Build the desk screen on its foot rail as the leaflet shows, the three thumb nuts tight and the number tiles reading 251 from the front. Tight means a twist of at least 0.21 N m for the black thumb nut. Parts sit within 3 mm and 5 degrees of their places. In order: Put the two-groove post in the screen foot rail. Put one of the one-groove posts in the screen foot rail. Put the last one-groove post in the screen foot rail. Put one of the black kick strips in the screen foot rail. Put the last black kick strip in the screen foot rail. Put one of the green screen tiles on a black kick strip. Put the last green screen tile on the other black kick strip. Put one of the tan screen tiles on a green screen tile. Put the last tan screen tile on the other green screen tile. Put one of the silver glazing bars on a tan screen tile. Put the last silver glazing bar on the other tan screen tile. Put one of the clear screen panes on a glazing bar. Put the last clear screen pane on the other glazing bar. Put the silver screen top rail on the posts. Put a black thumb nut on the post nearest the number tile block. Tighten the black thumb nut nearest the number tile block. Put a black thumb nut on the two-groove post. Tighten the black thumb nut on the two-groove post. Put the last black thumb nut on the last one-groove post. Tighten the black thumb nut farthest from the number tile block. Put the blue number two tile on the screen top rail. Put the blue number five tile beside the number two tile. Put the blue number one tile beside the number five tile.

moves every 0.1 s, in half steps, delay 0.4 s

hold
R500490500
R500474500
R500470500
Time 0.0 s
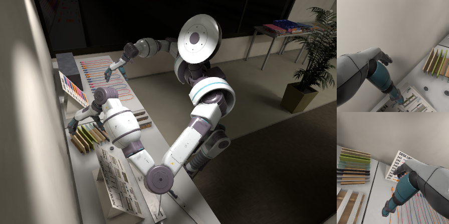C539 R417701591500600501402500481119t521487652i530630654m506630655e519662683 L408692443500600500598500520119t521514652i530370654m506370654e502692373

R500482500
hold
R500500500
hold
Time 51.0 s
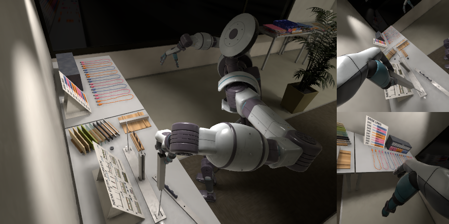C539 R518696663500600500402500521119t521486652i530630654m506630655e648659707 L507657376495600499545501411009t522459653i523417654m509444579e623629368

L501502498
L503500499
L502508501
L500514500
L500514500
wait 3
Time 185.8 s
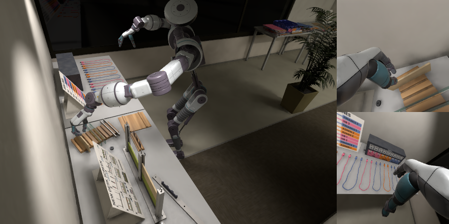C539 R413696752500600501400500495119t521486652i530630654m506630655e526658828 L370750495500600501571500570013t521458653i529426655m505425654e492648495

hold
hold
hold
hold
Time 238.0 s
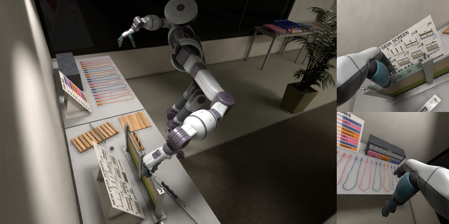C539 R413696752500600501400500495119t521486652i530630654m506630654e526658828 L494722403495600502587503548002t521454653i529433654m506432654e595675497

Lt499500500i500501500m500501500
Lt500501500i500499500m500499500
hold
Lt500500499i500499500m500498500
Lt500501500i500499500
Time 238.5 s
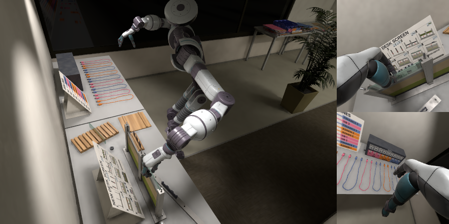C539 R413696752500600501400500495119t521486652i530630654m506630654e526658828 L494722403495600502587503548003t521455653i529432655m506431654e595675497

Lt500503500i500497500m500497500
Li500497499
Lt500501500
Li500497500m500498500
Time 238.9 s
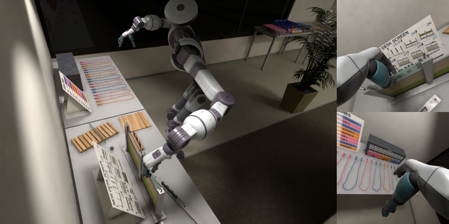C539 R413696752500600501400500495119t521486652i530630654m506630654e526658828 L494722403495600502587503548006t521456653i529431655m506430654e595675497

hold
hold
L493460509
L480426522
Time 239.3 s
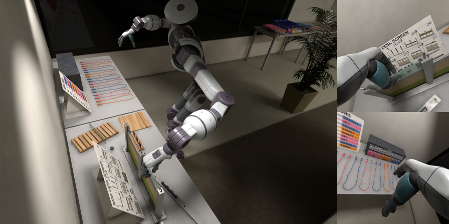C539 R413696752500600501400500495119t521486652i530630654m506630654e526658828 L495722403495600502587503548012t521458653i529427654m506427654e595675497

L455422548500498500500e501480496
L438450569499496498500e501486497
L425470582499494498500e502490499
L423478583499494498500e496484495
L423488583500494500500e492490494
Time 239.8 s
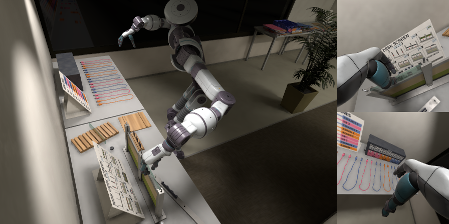C539 R413696751500600501400500495119t521486652i530630654m506630654e526658828 L493715405495600502587504548012t521458653i529426654m506426654e595673496

L425504582502494499500e487490492
L427518581502494499500e482494492
Re503500501 L429536581
L428544579500496500500
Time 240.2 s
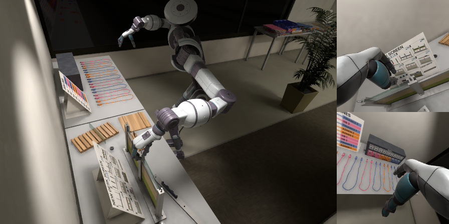C539 R413696752500600501400500495119t521486652i530630654m506630654e526658828 L477707422496600501585503552012t521458653i529426654m506426654e595669496

L430552578500494500500
L428544579500494500500
L428546579500494500500
L428546579500494500500e451488481
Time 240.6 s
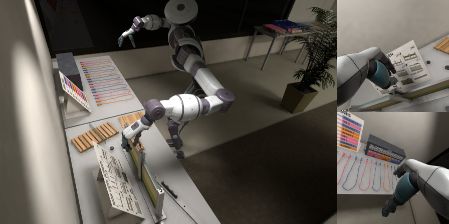C539 R413696752500600501400500495119t521486652i530630654m506630654e526658828 L463711438497600501583502555012t521458653i529426654m506426654e591668493

L430546578500496500500e445492482
L429546576500496500500e438484480
L429546576500494500500e431480480
L428548579500494500500e423482481
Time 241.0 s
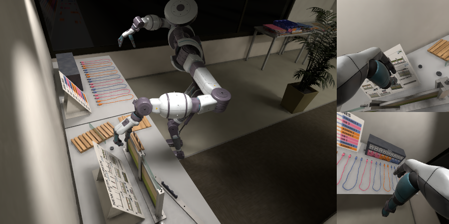C539 R413696752500600501400500495119t521486652i530630654m506630654e526657828 L448720454497600501581502559012t521458653i529426654m506426654e582665490

L428544579500496500500
L428546579499496498500
L430546578499494498500
L428546579500494500500
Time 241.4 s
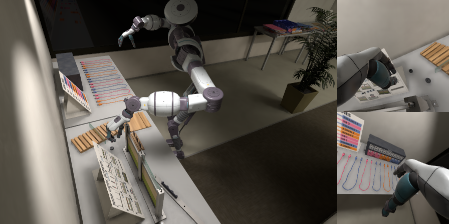C539 R413696752500600501400500495119t521486652i530630654m506630654e526657828 L434730469498600501578501562012t521458653i529426654m506426654e568662486

L428546579500494500500
L428546579500496500500
L430544578500496500500
L430546578500494500500
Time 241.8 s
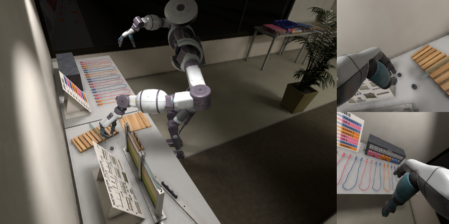C539 R413696752500600501400500495119t521486652i530630654m506630654e526657828 L419739485499600500576501565012t521458653i529426654m506426654e548655483

L430546578500494500500
L428546579500494500500
L433544575499496498500
L449532559500496500500
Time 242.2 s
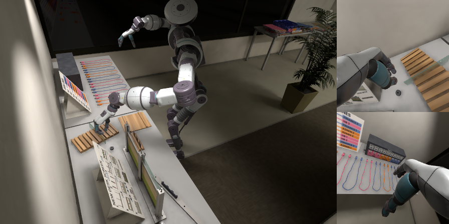C539 R413696752500600501400500495119t521486652i530630654m506630654e526657828 L405748500499600500574500567012t521458653i529426654m506426654e525652485

L470518534500498500500
L486508514
L494502506
hold
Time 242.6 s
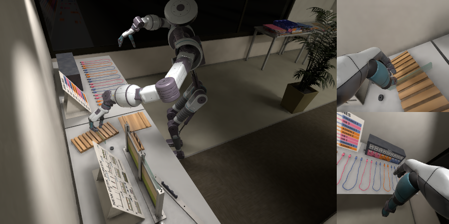C539 R413696752500600501400500496119t521486652i530630654m506630654e526657828 L391757515500600500571500570012t521458653i529426654m506426654e503652490

hold
hold
L500520500
L500538500499502503500
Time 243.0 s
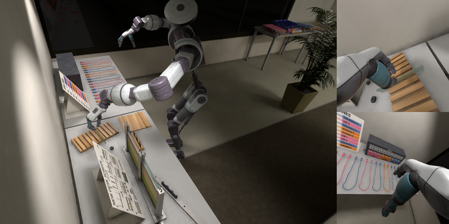C539 R413696752500600501400500495119t521486652i530630654m506630654e526657828 L388759519500600500571500571012t521458653i529426654m506426654e500652492

L500550500e480514509
Re500506500 L497544499e480510509
L498532501
L503524501
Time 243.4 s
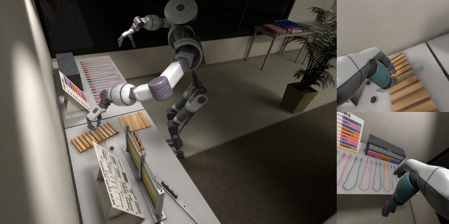C539 R413696752500600501400500495119t521486652i530630654m506630654e526657828 L388761519500600500571500571012t521458653i529426654m506426654e499654492

L500508500
hold
hold
hold
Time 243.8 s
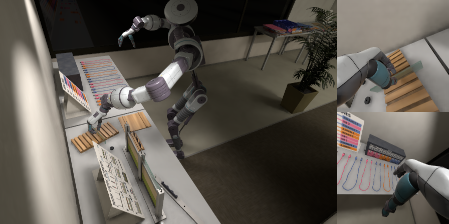C539 R413696752500600501400500496119t521486652i530630654m506630654e526658828 L388769519499600500571501570012t521458653i529426654m506426654e496656493

Lt501499500i500501500m500501500
Lt501496500i500504500m500504500
Li500505500
Lt500496500i500505500m500505500
Lt500497500i500505500m500505500
Lt500502500i501500500m500502500
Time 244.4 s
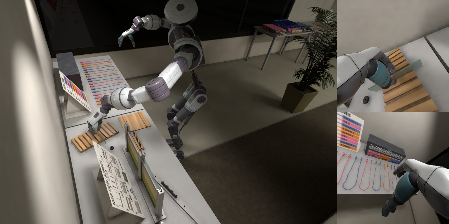C539 R413696752500600501400500495119t521486652i530630654m506630654e526658828 L388770519499600500571501570011t521458653i529427654m506426654e496656493

L500502500t500494498i500504498m500501499
Lt501487496i500507497m500502498
Lt502482494i499510496m500504498
hold
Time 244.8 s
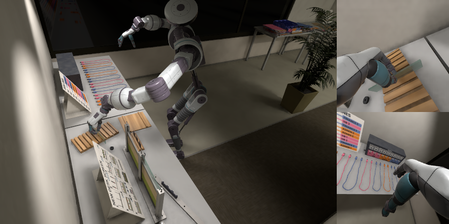C539 R413696752500600501400500495119t521486652i530630654m506630654e526658828 L388770519499600500571501570004t521456653i530431655m506431655e496656493

Li500511496m500505498
Li500511496
hold
hold
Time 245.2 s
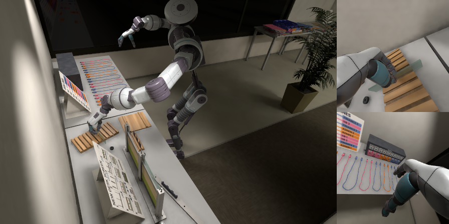C539 R413696752500600501400500495119t521486652i530630654m506630654e526658828 L388770519499600500571501570002t522453652i530432654m506431654e496656493

L500484500
L504466499
L522438484500502500500
L544420467500504500500
L563416450499506498500
L572424445499508498500
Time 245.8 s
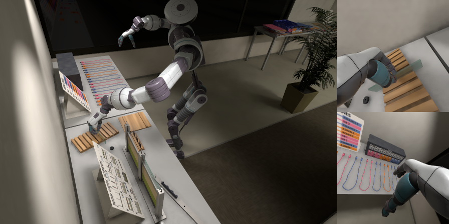C539 R413696752500600501400500495119t521486652i530630654m506630654e526658828 L388768518499600500571501570002t522453652i530432654m506431654e497655493

L577430441499508498500
L577430441499508498500
L575428442499508498500
L575428442499508498500
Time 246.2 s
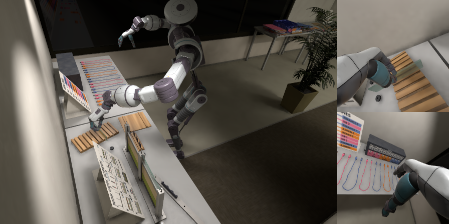C539 R413696752500600500400500495119t521486652i530630654m506630654e526659828 L397753512499600499573501568002t522453652i530432654m506431654e517652486

L577430441499508498500e621520501
L577430441499508498500e619530506
L574430440499508498500
L575430442499508498500
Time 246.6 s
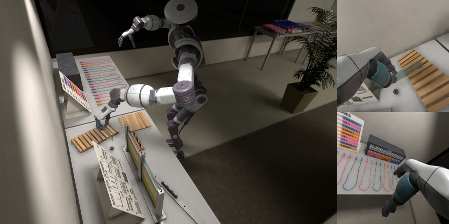C539 R413696752500600500400500495119t521486652i530630654m506630654e526659828 L412739500499600499577501563002t522453652i530432654m506431654e542653483

L577432441499508498500
L575430442497510499500
L575428442497510499500e583524524
L575428442499508498500e575528524
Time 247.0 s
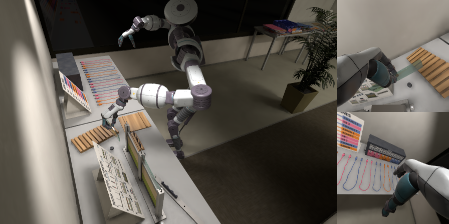C539 R413696752500600500400500495119t521486652i530630654m506630654e526659828 L428725488500600498581501559002t522453652i530432654m506431654e565659485

L575430442499508498500e564524524
L577434441499508498500e557522524
L580444438499508498500e556518525
L580458438499508498500e551514524
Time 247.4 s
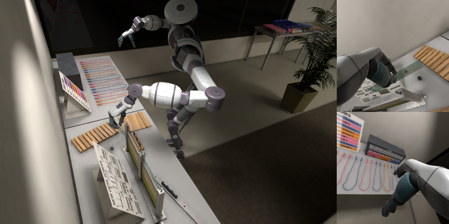C539 R413696752500600500400500495119t521486652i530630654m506630654e526659828 L443711477500600496585502553002t522453652i530432654m506431654e582664490

L559480451499506498500e536512519
L536498470499504498500
L513508489
L503510497
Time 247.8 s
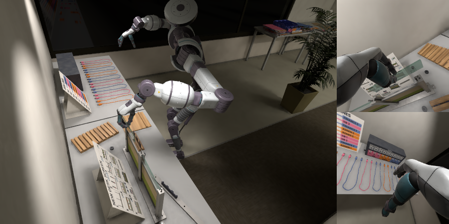C539 R413696752500600500400500495119t521486652i530630654m506630654e526659828 L459699465500600496587502549002t522453652i530432654m506431654e594668495

hold
hold
hold
Lm500506497
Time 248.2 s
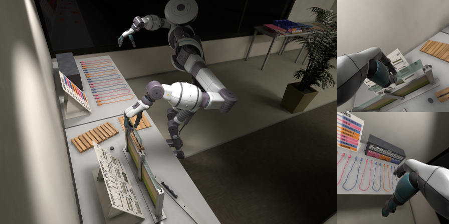C539 R413696752500600501400500495119t521486652i530630654m506630654e526658828 L466698459501600495589502546002t522453652i530432654m506431654e597669497

hold
hold
L497522499499500503500
L496542499498498505500
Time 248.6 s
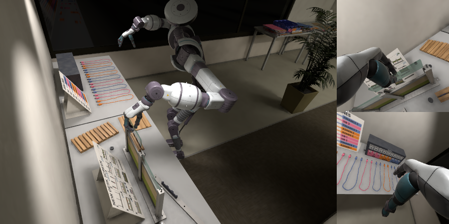C539 R413696752500600501400500495119t521486652i530630654m506630654e526658828 L466699459501600495589501546002t522453652i530432654m506431654e597669497

L497552499e513508508
L498544501e508508506
L499528503e503508503
L498512505
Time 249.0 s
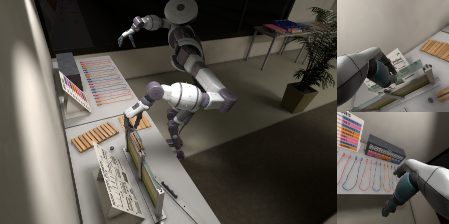C539 R413696752500600501400500495119t521486652i530630654m506630654e526658828 L465701459500600495589503546002t522453652i530432654m505431654e598670497

L499508503505500502500
L501512497508500506500
L502510495508500506500
L502506495
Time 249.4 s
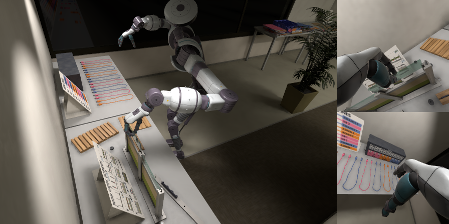C539 R413696752500600501400500495119t521486652i530630654m506630654e526659828 L465709459499600494588504547002t522453652i530432654m505431654e599671498

hold
hold
hold
L503526501502502499500
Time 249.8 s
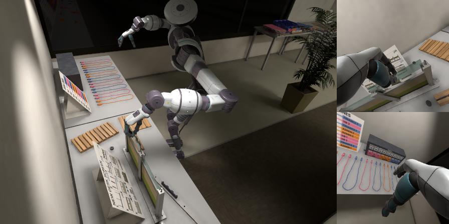C539 R413696752500600501400500495119t521486652i530630654m506630654e526659828 L465711459496600499588504547002t522453652i530432654m505431654e600672499

L505552502504504501500e506512506
L505560502e506512506
L502546499e504512505
L500526500
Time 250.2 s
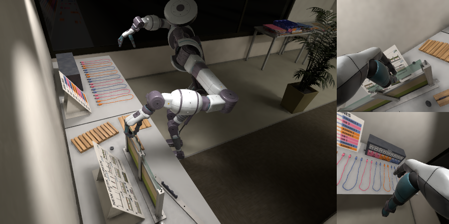C539 R413696752500600501400500495119t521486652i530630654m506630654e526659828 L465711459496600499588504547002t522453652i530432654m505431654e600672499

hold
hold
hold
hold
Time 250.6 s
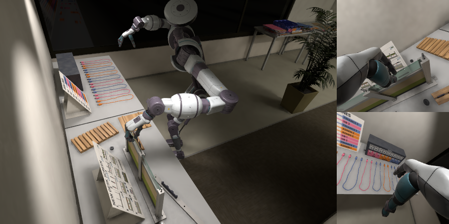C539 R413696752500600501400500495119t521486652i530630654m506630654e526658828 L465722459496600501589503546002t522453652i530432654m505431654e601674500

L500502500502500499500t501492498i500506498m501503499
Lt500501500i500501500m500501500
Li500499500m500499500
hold
Lt500500499i500499500m500498500
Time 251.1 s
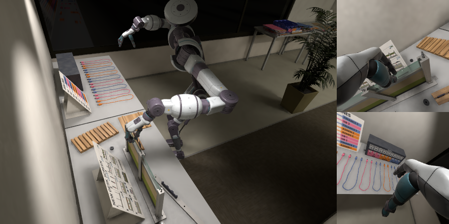C539 R413696752500600501400500495119t521486652i530630654m506630654e526658828 L465722459496600501589503546002t522453652i530432654m505432654e601674500

Lt500501500i500499500
Lt500503500i500497500m500497500
hold
Lt500501500
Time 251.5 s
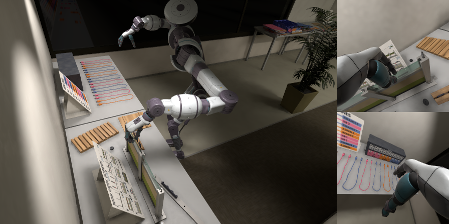C539 R413696752500600501400500495119t521486652i530630654m506630654e526658828 L465722459496600502589503546006t521456652i530430655m506430654e601674499

Lt500499500i500498500m500499500
Lt500500501m500499500
Lm500499500
Lm500499500
hold
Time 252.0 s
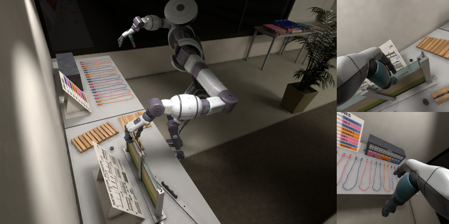C539 R413696752500600501400500495119t521486652i530630654m506630654e526658828 L465722459496600502589503546011t521458653i530427655m506427654e601674500

hold
L492458507500504500500
L478422516500510500500e483486487
L451416536497522499500e457484475
L430444553499532498500e437482467
L415460564499538498500e425476463
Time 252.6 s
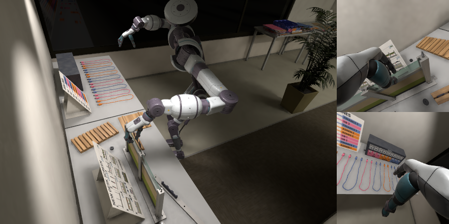C539 R413696752500600501400500495119t521486652i530630654m506630654e526659828 L465720460496600502589503545012t521458654i530426655m506426654e601673499

L412468563499540498500e421476464
L413470565499540498500
L413466565500540500500
L415468566500540500500
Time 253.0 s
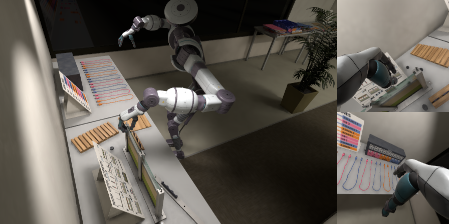C539 R413696752500600501400500495119t521486652i530630654m506630654e526658828 L453706469497600501596503527012t521458654i530426655m506426654e590669493

L415468564500538500500
L415466564500538500500
L414468562500538500500
L415468564498540501500
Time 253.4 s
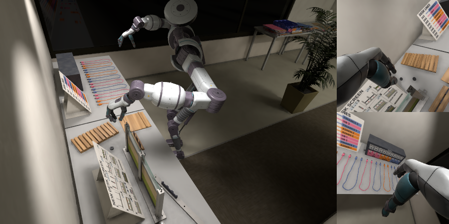C539 R413696752500600501400500495119t521486652i530630654m506630654e526658828 L435700482498600501600502499012t521458654i530426655m506426654e573663487

L420470560498538501500
L446480540500524500500
L478492516
hold
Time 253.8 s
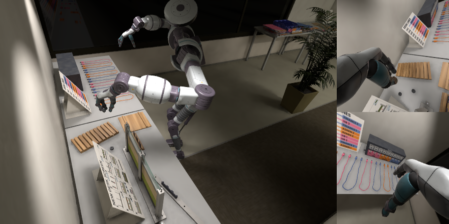C539 R413696752500600501400500495119t521486652i530630654m506630654e526658828 L418694495499600501596501472012t521458654i530426655m506426654e554655483

hold
hold
hold
hold
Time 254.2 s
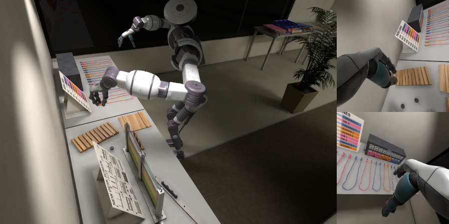C539 R412696752500600501400500495119t521486652i530630654m506630654e526659828 L411691500499600500593501462012t521458654i530426655m506426654e545652483

hold
L499500498
hold
hold
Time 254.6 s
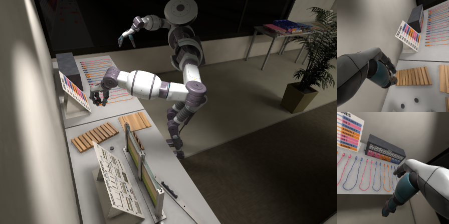C539 R413696752500600501400500495119t521486652i530630654m506630654e526659828 L411691500499600501593501462012t521458654i530426655m506426654e546652483

hold
hold
L500502500
Re503490501
